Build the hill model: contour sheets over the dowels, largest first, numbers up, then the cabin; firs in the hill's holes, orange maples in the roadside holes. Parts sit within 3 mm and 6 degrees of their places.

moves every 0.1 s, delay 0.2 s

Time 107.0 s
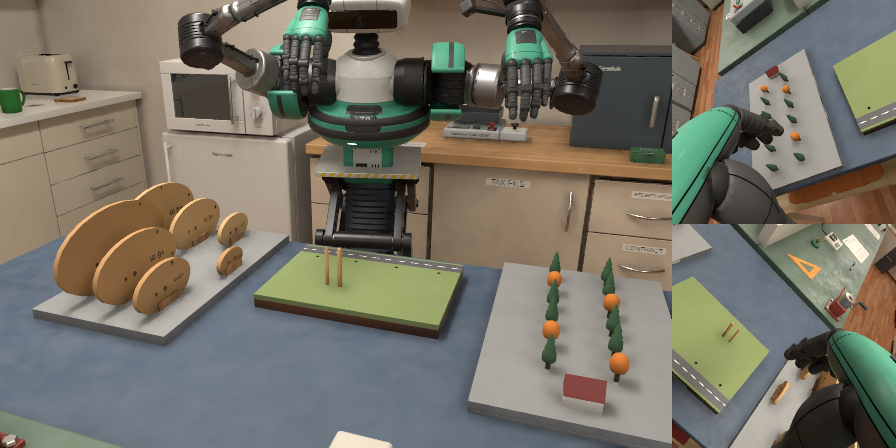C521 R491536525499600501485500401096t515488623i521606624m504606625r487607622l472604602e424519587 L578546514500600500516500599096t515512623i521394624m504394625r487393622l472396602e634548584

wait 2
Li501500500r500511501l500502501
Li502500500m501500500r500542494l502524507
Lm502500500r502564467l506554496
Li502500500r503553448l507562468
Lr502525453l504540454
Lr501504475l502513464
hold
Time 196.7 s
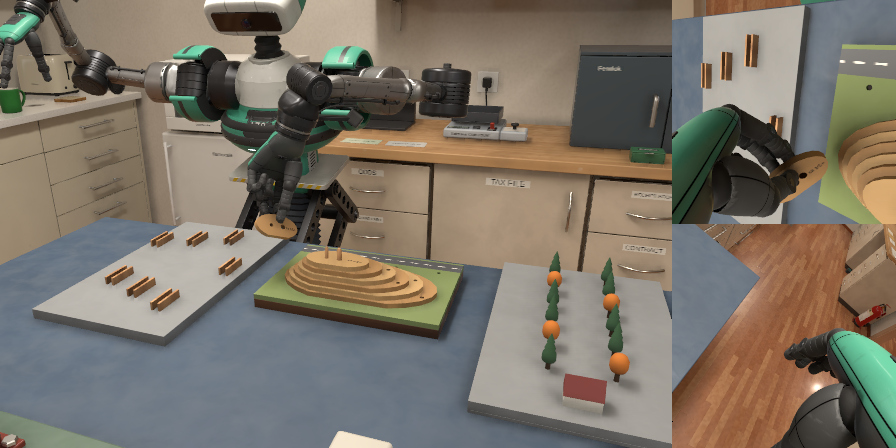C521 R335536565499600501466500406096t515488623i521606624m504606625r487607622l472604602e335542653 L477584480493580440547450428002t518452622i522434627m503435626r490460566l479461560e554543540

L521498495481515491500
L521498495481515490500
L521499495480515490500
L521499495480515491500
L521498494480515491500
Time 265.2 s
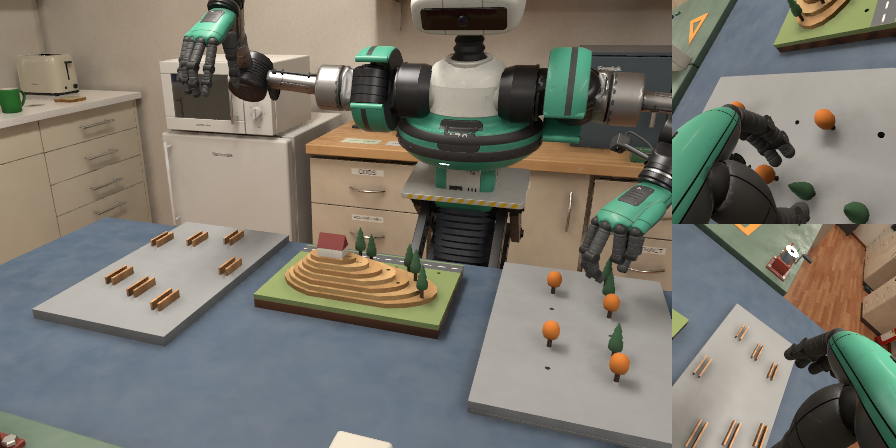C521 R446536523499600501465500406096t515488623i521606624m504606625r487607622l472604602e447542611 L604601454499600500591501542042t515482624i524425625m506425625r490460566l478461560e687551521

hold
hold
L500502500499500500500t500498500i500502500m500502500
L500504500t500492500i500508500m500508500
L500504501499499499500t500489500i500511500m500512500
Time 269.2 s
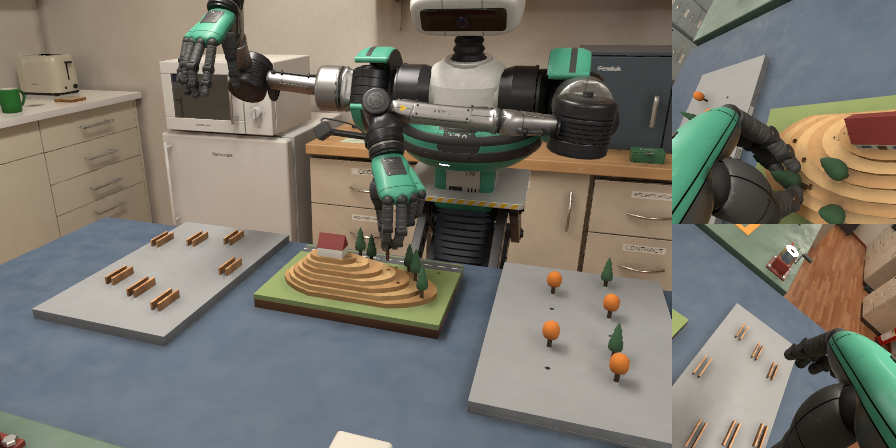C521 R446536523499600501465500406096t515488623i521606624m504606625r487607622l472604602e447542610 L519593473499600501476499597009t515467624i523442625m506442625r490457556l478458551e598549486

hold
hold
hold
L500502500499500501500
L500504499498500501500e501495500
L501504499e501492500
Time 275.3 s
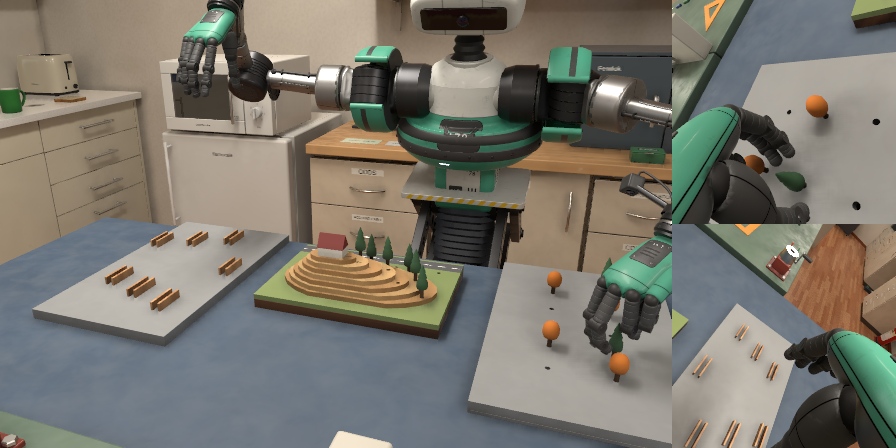C521 R446536523499600501465500406096t515488623i521606624m504606625r487607622l472604602e447542611 L589604416499600500591501542042t515482624i524425625m506424626r490460566l479461559e660553493

L500502500t500498500i500503500m500503500
L500503501499501499500t500492500i500509500m500509500
L500504501t500488500i500512500m500513500
L500504501t500489500i500513500m500513500
Lt500490500i500506500m500506500
Lt500497500i500506499m500506499
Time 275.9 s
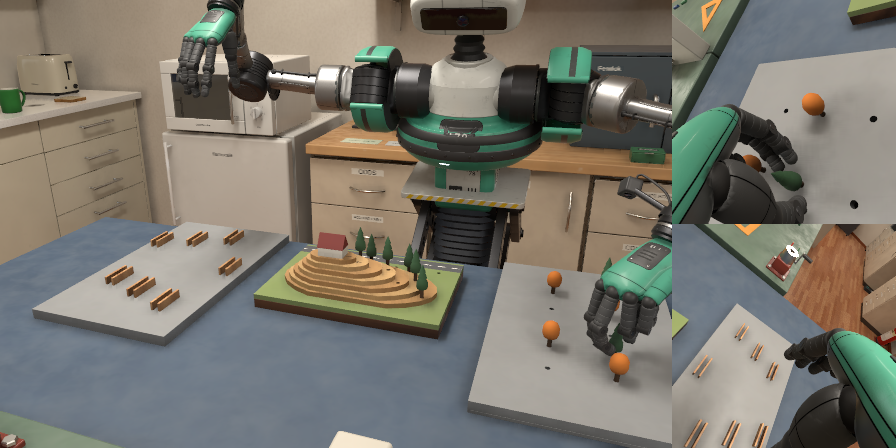C521 R446536523499600501465500406096t515488623i521606624m504606625r487607622l472604602e447542611 L589606416500600499591501541020t515472624i524436626m507436626r490460566l479461559e660554493

Lt500498500i500503500
L500498500t500499500i500501500m500501500
L501492500t501494498i499502499m500501499
L499483501500499500500t501490497i499504498m499503498r500500497l500500498
L493477505500497500500t501492498i499503499l501500497
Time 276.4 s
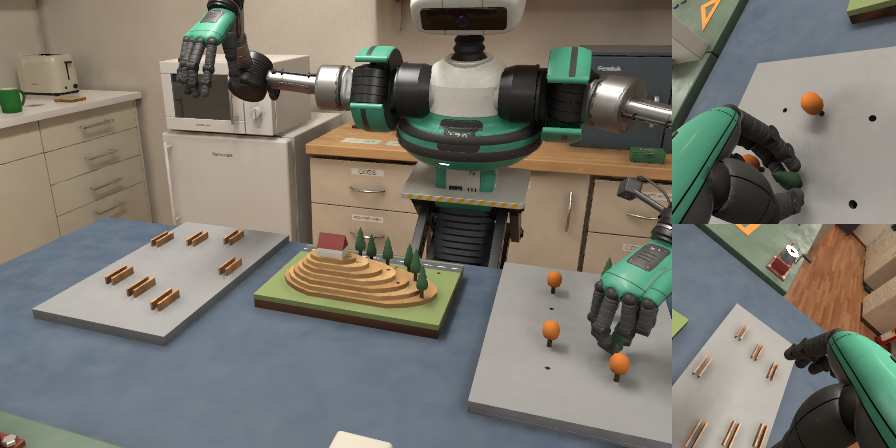C521 R446536523499600501465500406096t515488623i521606624m504606625r487607622l472604602e447542611 L589605416500600499591501541012t515468624i524441625m507440625r490460566l479461559e660553493

L485475510500494500500t501493498i499504499m500504498r500500497
L472480517500490500500t501493498r500500497l501499497e501487500
L461487523500486500500t501491497i499506498m500505498r500500497
L456490527500484500500t501490497r500500497l500500498
L456490527500483500500t501489496i499507497m499506498r500500497l500500498
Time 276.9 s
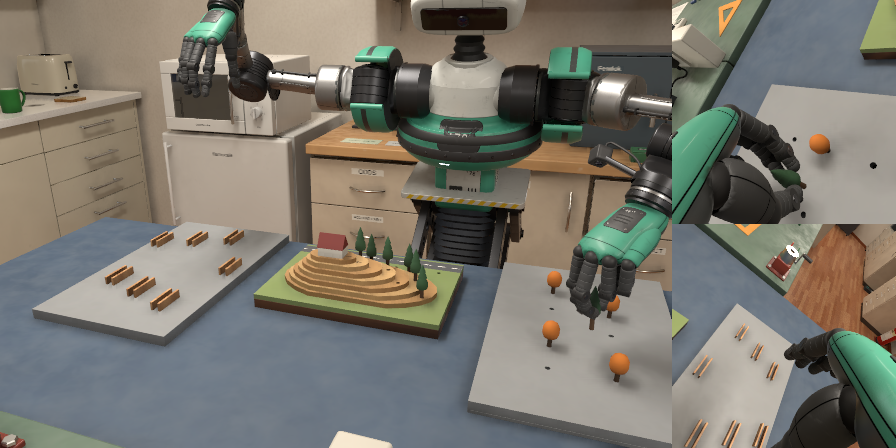C521 R446536523499600501465500406096t515488623i521606624m504606625r487607622l472604602e447542610 L578594423500600499584501554010t515466624i523441625m506441624r490460561l479460555e660548493

L456491527500483500500i499507498l500500498
L456491527501484500500t500488496r500499498l500499498e477489489
L456490527501484501500m500505498l500499498e472487488
L456490527500483501500
L456491527500483500500r499499499l500499499
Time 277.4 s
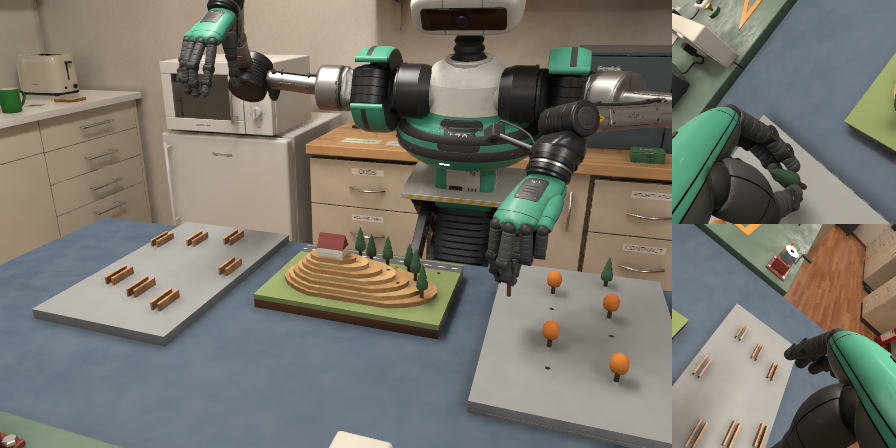C521 R446536523499600501465500406096t515488623i521606624m504606625r487607622l472604602e447542610 L554589438499600500564500577009t515466623i523442625m506441625r491460558l479460552e650543487

L456490526500483500500
L456491526500483500500e453487493
L457493526500484500500r500499499
L464503523500487500500
L473516518500490500500
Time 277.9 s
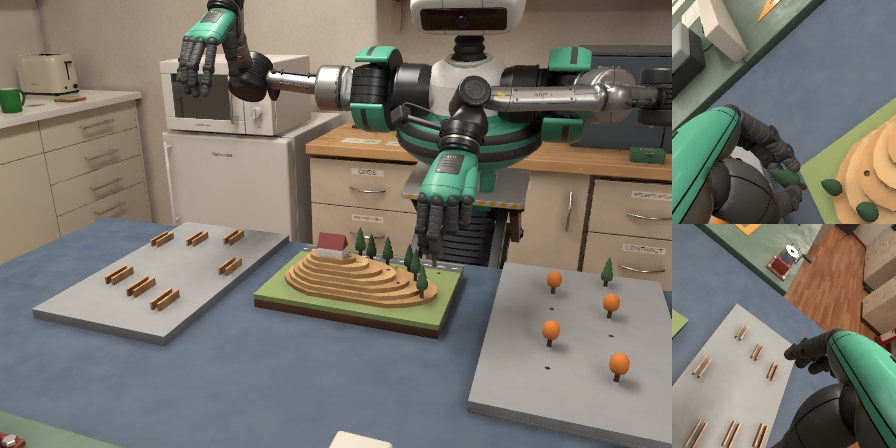C521 R446536523499600501465500406096t515488623i521606624m504606625r487607622l472604602e447541611 L530584453499600500536500593009t515466623i523442625m506441625r490459557l478459551e625537483

L486520509500494500500
L496517502t501489497r500499499
L500510500
L501504500
hold
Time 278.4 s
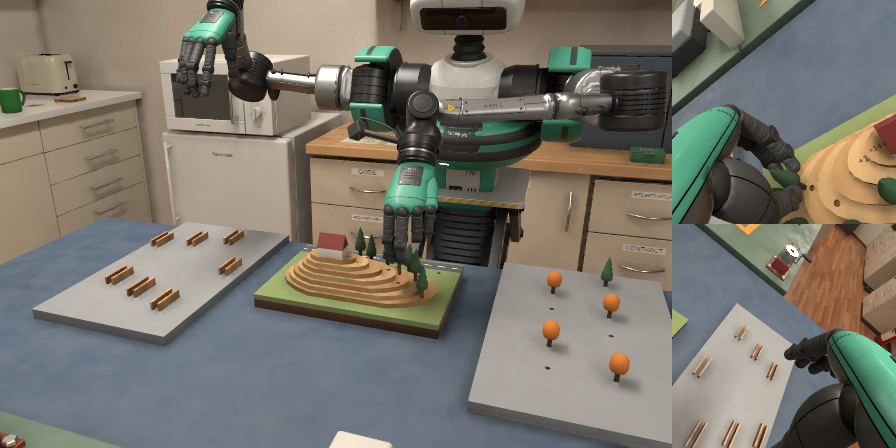C521 R446536522499600501465500406096t515488623i521606624m504606625r487607622l472604602e447542611 L522593457500600500527500596009t515466624i523442625m506441625r490458556l478459551e615540483

hold
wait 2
L500501501500500501500
L499503501499500503500
L500504501499500504500
L500504500
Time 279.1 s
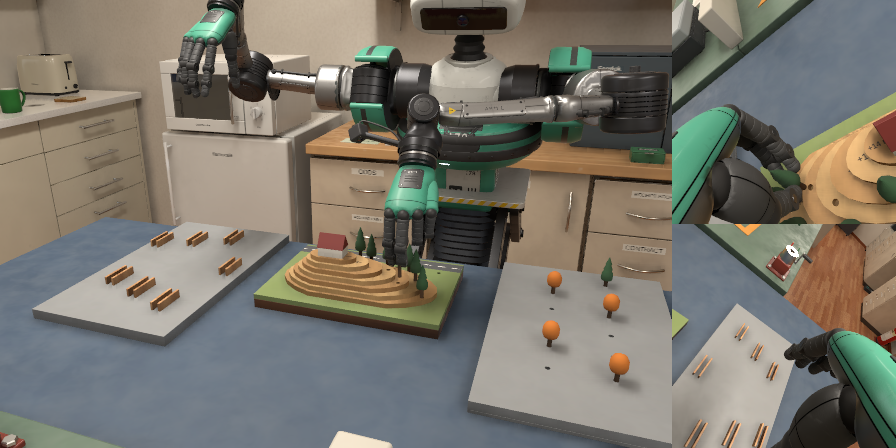C521 R446536523499600501465500406096t515488623i521606624m504606625r487607622l472604602e447541611 L522593458498600500527501596009t515466624i523442625m506441625r490457556l478459551e616541482

L500504500e500499500
L500505500
L500504500
L500504500
L500503500
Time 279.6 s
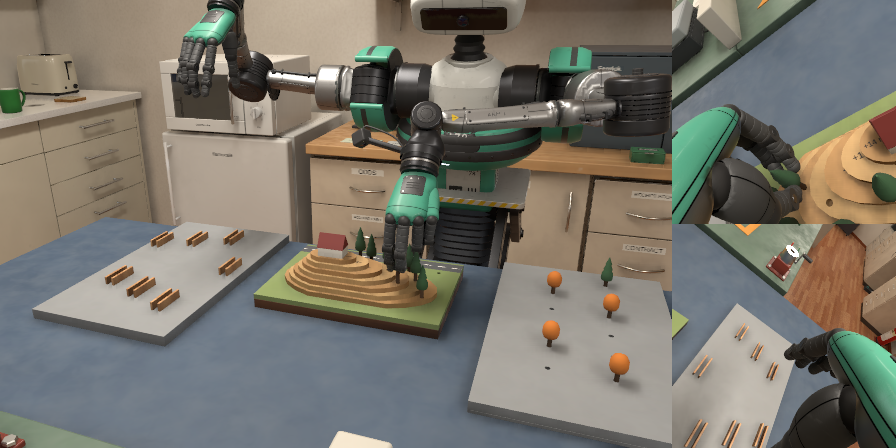C521 R446536523499600501465500406096t515488623i521606624m504606625r487607622l472604602e447542611 L522596458496600499527502596009t515466624i523442625m506441625r490457556l478459551e617542482

L500502500
L500501500
hold
hold
Lt500491497i499505498m500504499
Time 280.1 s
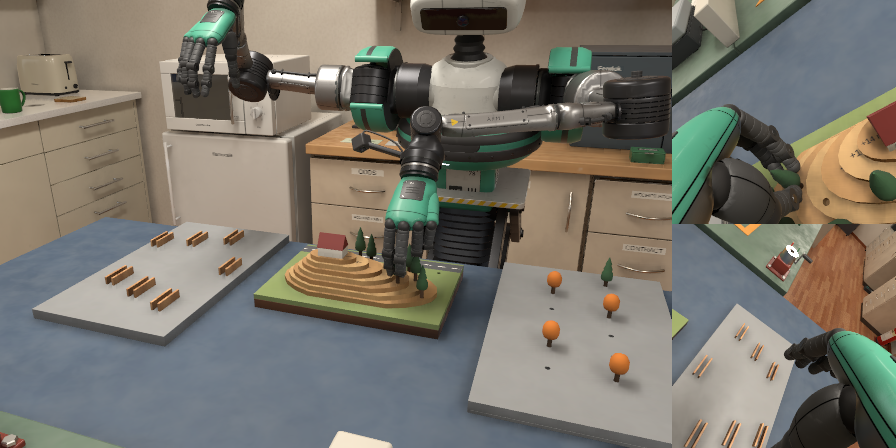C521 R446536523499600501465500406096t515488623i521606624m504606625r487607622l472604602e447542611 L522597457495600499527502596009t515466624i523442625m506441625r490457556l478459551e617542482

Lt500496499i500502499m500501499
Lt500501500i500499500m500499500
Lt500501500i500499500
Lt500502500i500498500m500498500
Lt500502500i500498500m500498500
Lt500505500i500494500m500494500r500500501l500500501
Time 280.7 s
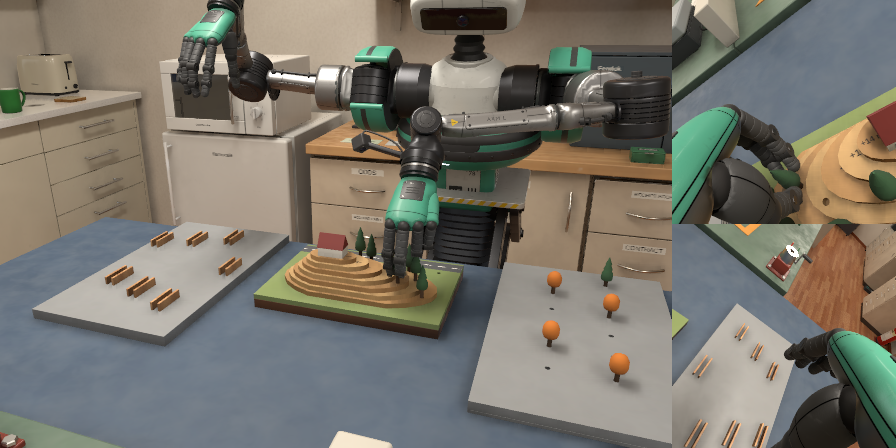C521 R446536523499600501465500406096t515488623i521606624m504606625r487607622l472604602e447542611 L522597457495600499527502596012t514468624i523440625m506440625r490457556l478459551e617542482

Lt501511500i500489500m500489500r500500503
Lt501512500i500487500m500487500r500501503l500502505
Lr500502507l500501503
Ll501503504
Lr500500504l501502503
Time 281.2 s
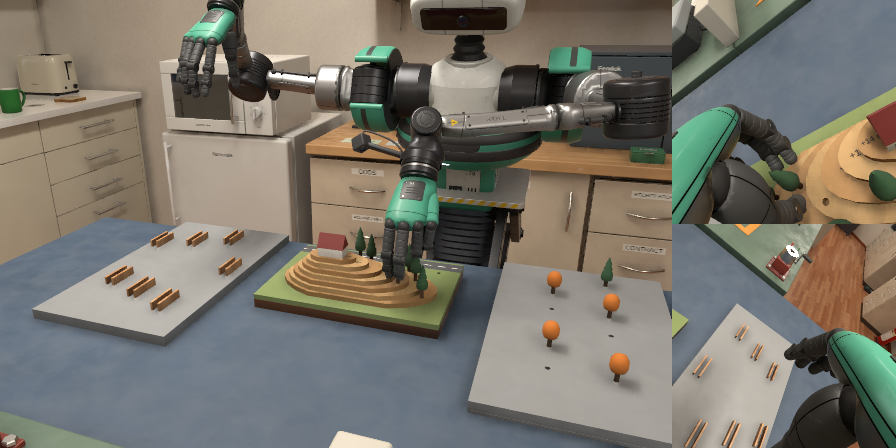C521 R446536523499600501465500406096t515488623i521606624m504606625r487607622l472604602e447542611 L522597457495600499527502596036t515479624i524428625m506427625r490458559l478460554e617542482

Lr500500502l501501503
L501492500r500500502
L501482500
L502471501500501500500l500500501
L507466502500503500500e509485501
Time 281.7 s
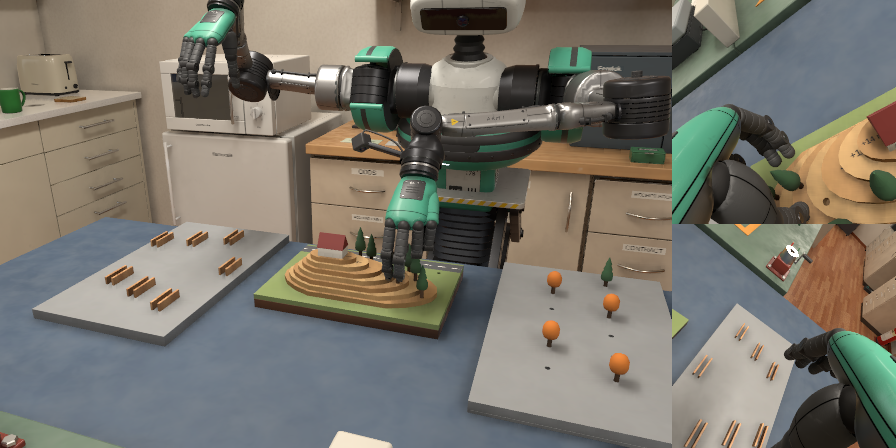C521 R446536523499600501465500406096t515488623i521606624m504606625r487607622l472604602e447542611 L522595457495600499527502596041t515481624i524425625m506425625r490459565l479462558e617541482

L521475503499509500500e528489501
L537490504500515499500l500499501e548496503
L546499504500518499500
L547504505500518499500
L546507506501518499500
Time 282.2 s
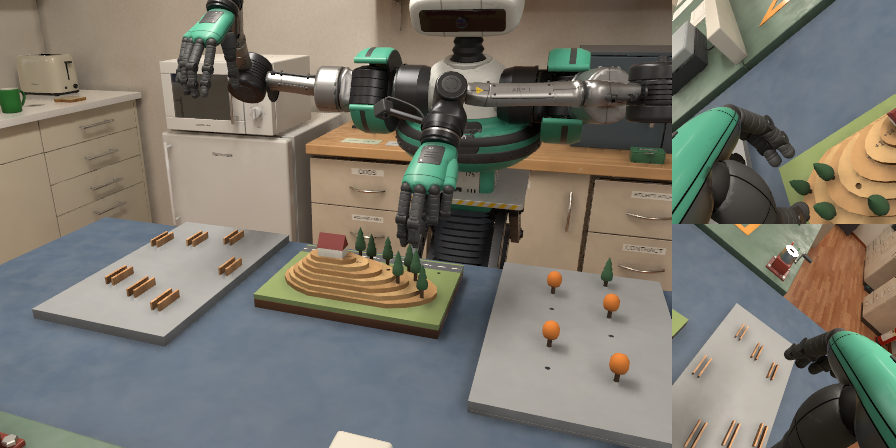C521 R446536522499600501465500406096t515488623i521606624m504606625r487607622l472604602e447542610 L533584459496600499543503590041t515481624i524425625m506425625r490459566l479461559e636537484

L545507505501519499500
L545507505500519499500
L546506505500518500500
L546507506501518500500
L546507506501519499500
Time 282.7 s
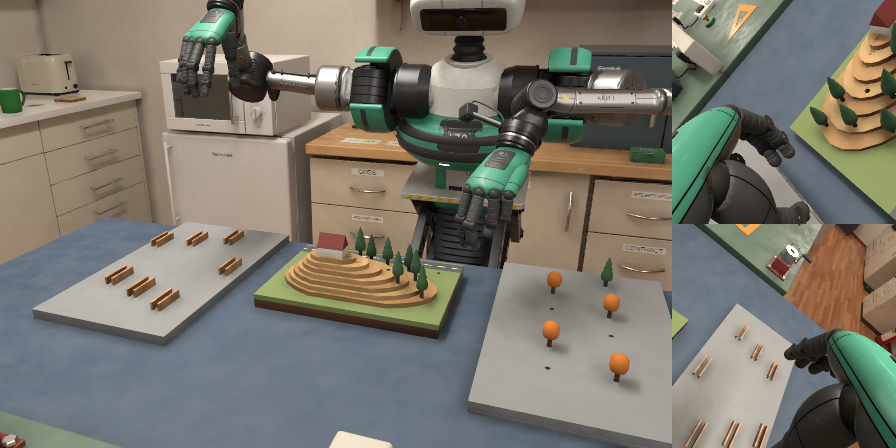C521 R446536523499600501465500406096t515488623i521606624m504606625r487607622l472604602e447542610 L558587461497600499571503570041t515481624i524425625m506425625r490459566l479461560e665544496

L546506505500519499500
L545506505500518499500
L545507505501518499500
L546507505501519499500
L546506505501519499500
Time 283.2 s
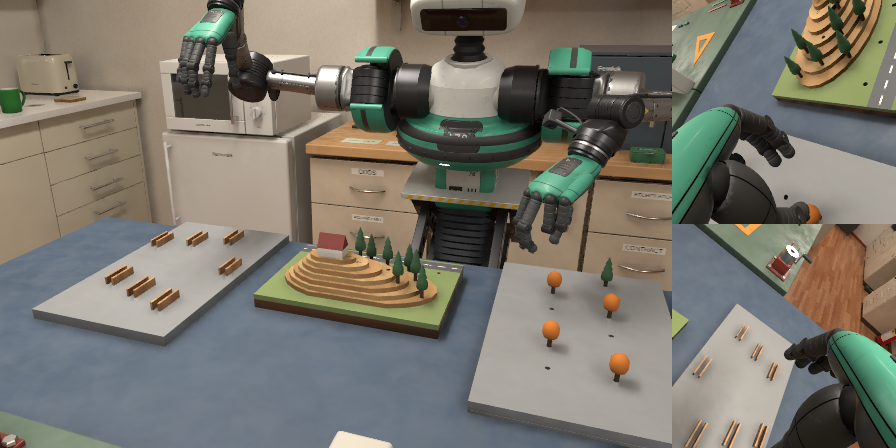C521 R446536523499600501465500406096t515488623i521606624m504606625r487607622l472604602e447542610 L584591464498600499591502542041t515481624i524425625m506425625r490459566l479461560e683548515

L545507505500518499500
L537514504500515499500
L528522503501512499500
L515524501
L505521500501502499500
